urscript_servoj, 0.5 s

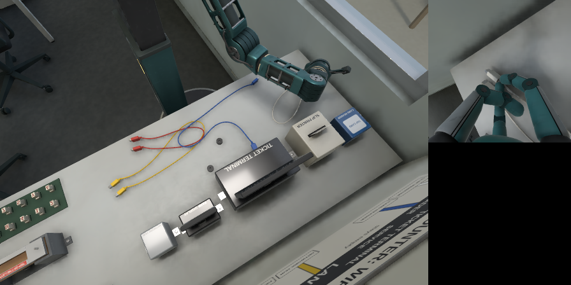R joints 73 33 67 69 -107 93, 364 -368 35, 38 24 -89, -76 -47 -45, 16, tips 0 29 104, 9 5 151, -9 5 151. Torso joints 635. Base. Camera -203 -677 798, 15 34 -93, 87 -50 -5
servoj([1.2693, 0.5718, 1.1627, 1.1966, -1.8686, 1.6275])
rq_move(227)
set_thumb([0.000, 0.029, 0.104])
set_index([0.009, 0.005, 0.151])
set_middle([-0.009, 0.005, 0.151])
set_torso([0.635])
set_base([0.000, 0.000, 0.0000])

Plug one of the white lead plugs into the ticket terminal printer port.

rq_move(230)
set_index([-0.007, -0.004, 0.140])
set_middle([0.008, -0.005, 0.143])
set_base([0.000, 0.000, -0.0002])
